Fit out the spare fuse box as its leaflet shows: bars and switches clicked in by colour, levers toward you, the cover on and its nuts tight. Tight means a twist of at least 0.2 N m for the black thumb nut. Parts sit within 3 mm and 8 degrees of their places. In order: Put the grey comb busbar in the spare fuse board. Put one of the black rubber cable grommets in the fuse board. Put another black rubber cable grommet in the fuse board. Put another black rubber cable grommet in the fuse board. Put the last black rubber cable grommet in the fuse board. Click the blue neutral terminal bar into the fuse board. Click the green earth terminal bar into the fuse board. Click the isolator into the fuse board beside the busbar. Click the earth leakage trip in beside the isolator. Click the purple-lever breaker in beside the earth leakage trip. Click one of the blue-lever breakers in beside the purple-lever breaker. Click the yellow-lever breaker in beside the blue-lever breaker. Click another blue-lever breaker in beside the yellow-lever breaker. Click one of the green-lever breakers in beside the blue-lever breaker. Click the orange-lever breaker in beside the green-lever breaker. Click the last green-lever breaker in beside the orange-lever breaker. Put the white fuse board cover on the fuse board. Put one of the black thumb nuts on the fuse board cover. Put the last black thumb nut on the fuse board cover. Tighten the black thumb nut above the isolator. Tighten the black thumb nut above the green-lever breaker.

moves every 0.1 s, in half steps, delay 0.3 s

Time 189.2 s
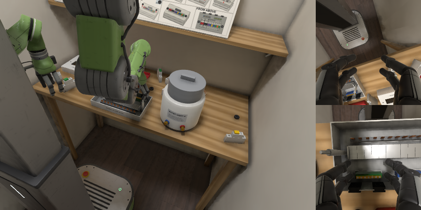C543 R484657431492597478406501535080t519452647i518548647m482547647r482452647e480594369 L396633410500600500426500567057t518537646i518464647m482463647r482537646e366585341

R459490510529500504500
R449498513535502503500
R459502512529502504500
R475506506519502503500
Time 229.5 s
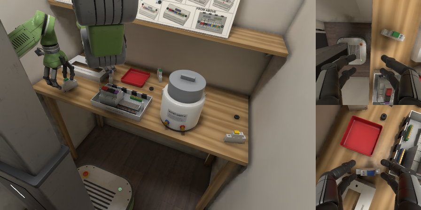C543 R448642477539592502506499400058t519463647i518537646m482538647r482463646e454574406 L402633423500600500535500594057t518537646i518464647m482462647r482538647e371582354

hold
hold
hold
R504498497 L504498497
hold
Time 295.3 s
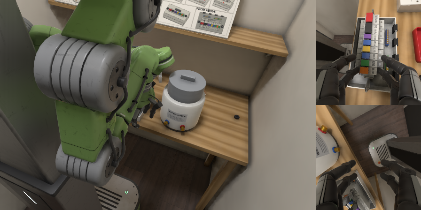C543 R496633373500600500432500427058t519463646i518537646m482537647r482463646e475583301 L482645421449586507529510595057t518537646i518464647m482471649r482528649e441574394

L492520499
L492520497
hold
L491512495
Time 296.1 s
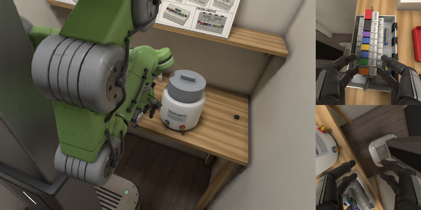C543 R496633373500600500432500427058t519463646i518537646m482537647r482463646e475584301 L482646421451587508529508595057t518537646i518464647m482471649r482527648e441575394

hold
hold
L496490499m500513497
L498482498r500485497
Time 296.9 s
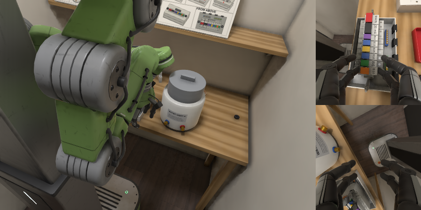C543 R496633374500600500432500427058t519463646i518537646m482537647r482463646e475583301 L482643421450586507529509595057t518537646i518464647m482472649r482528649e441573394

L498496500
hold
hold
hold
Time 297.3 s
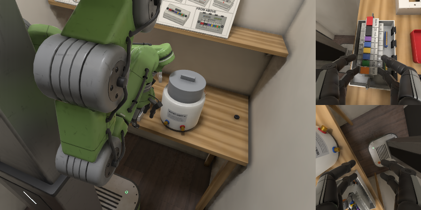C543 R496633373500600500432500427058t519463646i518537646m482537647r482463646e475583301 L481641421450586507529510595057t518537646i518464647m482472649r482528649e441572394

hold
L498504498
L498508498
L498510498500498500500
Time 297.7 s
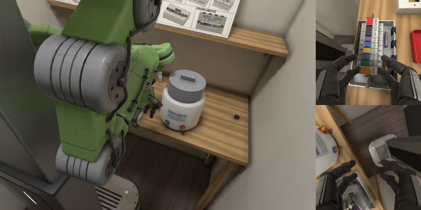C543 R496633373500600500432500427058t519463646i518537646m482537647r482463646e475583301 L481641421449586507529510595057t518537646i518464647m482472649r482528649e441572394

L498510498
L498510498
L498510498
L498510500
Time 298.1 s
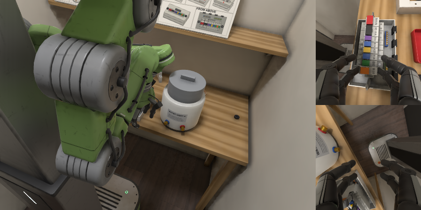C543 R496633373500600500432500427058t519463646i518537646m482537647r482463646e475583301 L481642420449586506528510596057t518537646i518464647m482472649r482528649e441573394

L496512501
L496516499
L494520497
L492524499
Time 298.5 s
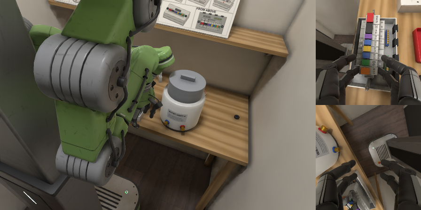C543 R496633373500600500432500427058t519463646i518537646m482537647r482463646e475583301 L482644420449586506528510596057t518537646i518464647m482473648r482529649e441574394

L490528499
hold
hold
L486522498
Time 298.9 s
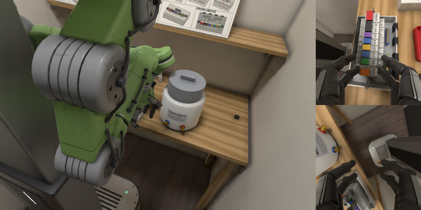C543 R496633373500600500432500427058t519463646i518537646m482537647r482463646e475583301 L483644420451587506528510595057t518537646i518464647m482471647r482528649e442574395

L486514498
L486508498
L488504498
hold
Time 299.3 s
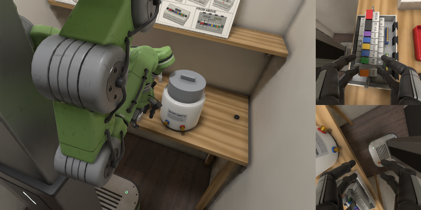C543 R496633373500600500432500427058t519463646i518537646m482537647r482463646e475584301 L483644420451587506528510595057t518537646i518464647m482471647r482527648e442574395

hold
hold
L494496499m500512498r500484496
L496488499
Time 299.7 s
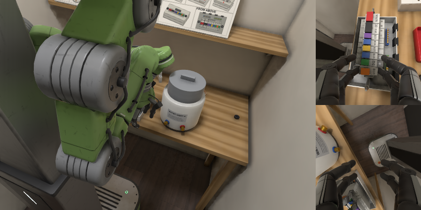C543 R496633374500600500432500427058t519463646i518537646m482537647r482463646e475584301 L482644420450586506528510595057t518537646i518464647m482472648r482528649e441574394

L496482499
L498480498
L498486498
L498492500500500502500
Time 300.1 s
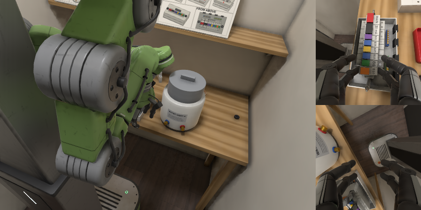C543 R496633373500600500432500427058t519463646i518537646m482537647r482463646e475584301 L482643420449586506528510596057t518537646i518464647m482472649r482528649e441573394

hold
hold
hold
hold
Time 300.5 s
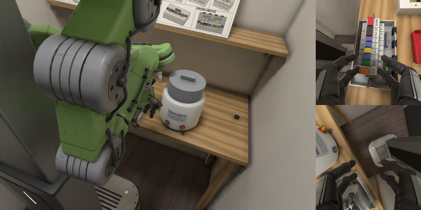C543 R496633373500600500432500427058t519463646i518537646m482537647r482463646e475583301 L481640420449586506528510596057t518537646i518464647m482471649r482528649e441572394

hold
L498502498506502497500
L498504498511504494500
L496508499511504494500
L498512498509502495500
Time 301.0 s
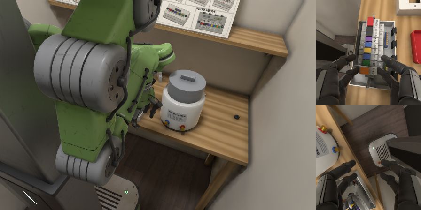C543 R496633373500600500432500427058t519463646i518537646m482537647r482463646e475583301 L482640420449586508528508596057t518537646i518464647m482471649r482528649e441572394

L498516498508502497500
L498514498
L498510500
L498508500
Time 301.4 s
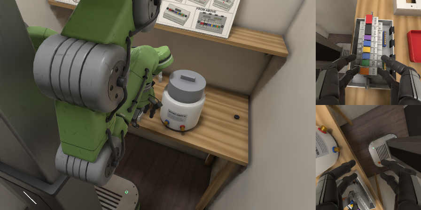C543 R496633373500600500432500427058t519463646i518537646m482537647r482463646e475583301 L481643420452587515530500595057t518537646i518464647m482471649r482528649e438576392

L498510500
L498512498
L498512498
L496516499
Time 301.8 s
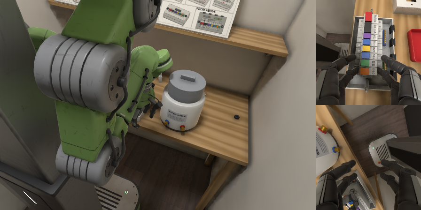C543 R496633373500600500432500427058t519463646i518537646m482537647r482463646e475583301 L481645420452587515531500595057t518537646i518464647m482471649r482528649e438577391

L494520501
L494522501
L496524499
hold
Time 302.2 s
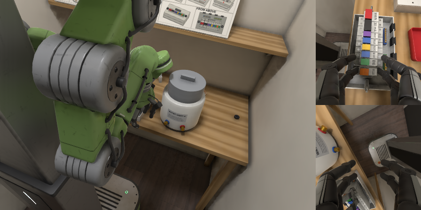C543 R496633373500600500432500426058t519463646i518537646m482537647r482463646e475583301 L482646420453587516531499595057t518537646i518464647m482471648r482527648e438578392

L496516499
L496510499
L498504498
L498500498
